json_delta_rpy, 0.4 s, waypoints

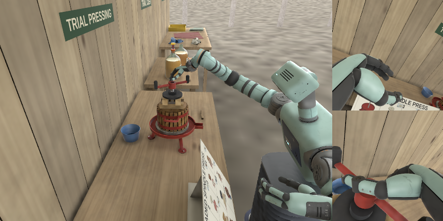R 688 -306 367, 37 21 -91, 67 -73 11, 52, tips 75 6 84, 18 71 106, 4 72 105. L 416 453 431, 33 -89 -31, -94 -35 0, 34, tips 13 -15 105, 20 -62 105, 6 -63 105. Base. Camera 614 827 816, 10 -87 -48, -99 -10 -2

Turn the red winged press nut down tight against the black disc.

{"right": {"position": {"x": -15.7, "y": -5.4, "z": -8.5}, "rotation": {"roll": -7.7, "pitch": 4.6, "yaw": 9.1}, "grip": 0.59, "thumb": {"thumb_x": 11.4, "thumb_y": 4.9, "thumb_z": -11.2}, "index": {"index_x": 0.2, "index_y": 0.2, "index_z": -0.5}, "middle": {"middle_x": 0.0, "middle_y": -0.2, "middle_z": 0.0}}, "left": {"position": {"x": 0.1, "y": 0.0, "z": 0.0}, "thumb": {"thumb_x": 0.1, "thumb_y": -0.1, "thumb_z": 0.0}, "index": {"index_x": 0.2, "index_y": -0.3, "index_z": 0.2}, "middle": {"middle_x": 0.0, "middle_y": 0.1, "middle_z": 0.0}}, "base": {"forward": -0.2, "left": 0.2, "turn_left": 0.0}}
